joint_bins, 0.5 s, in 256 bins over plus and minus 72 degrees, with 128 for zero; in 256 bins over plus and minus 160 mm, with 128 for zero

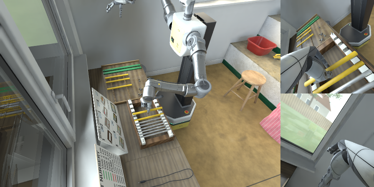R joints -12 128 29 112 -102 43 -115, 589 -353 493, 43 0 -90, 89 -15 43, 104, tips 9 -10 133, 25 112 135, 7 113 135, -11 113 131. L joints 25 70 -21 99 93 -88 -66, 537 495 113, 0 29 -96, -1 96 29, 3, tips 16 -36 134, 18 -63 136, 7 -49 68, -11 -47 60. Torso joints 730. Base. Camera 809 1207 1101, -20 -66 -73, -96 28 0

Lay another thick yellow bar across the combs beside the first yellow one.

128 128 128 128 128 128 128 255 128 128 128 128 128 128 128 128 128 128 128 128 127 127 127 127 127 129 127 0 129 128 128 128 128 128 128 128 128 128 128 128 128 128 128 128
